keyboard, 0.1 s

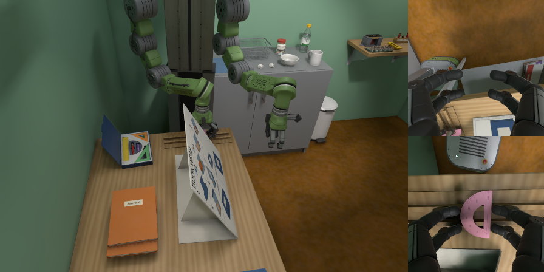R 5 827 1024, 0 100 1, 99 0 16, 51, tips 18 -33 132, 18 33 132, -18 33 132, -18 -33 133. L 304 762 915, -1 100 0, -4 0 -100, 42, tips 18 29 131, 18 -29 131, -18 -29 131, -18 29 130. Base. Camera 1703, 1 63 78, 100 -2 0

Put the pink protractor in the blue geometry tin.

-
